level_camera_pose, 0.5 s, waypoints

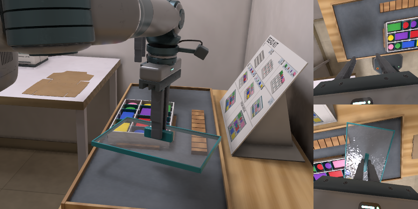R 17 341 730, 0 100 -1, -40 -1 -92, 13. L -49 271 1201, 0 100 0, -10 0 -99, 79. Camera 1228, 1 35 94, 100 -4 0
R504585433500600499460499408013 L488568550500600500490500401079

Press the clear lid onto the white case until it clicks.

R499585459500600500411500453000
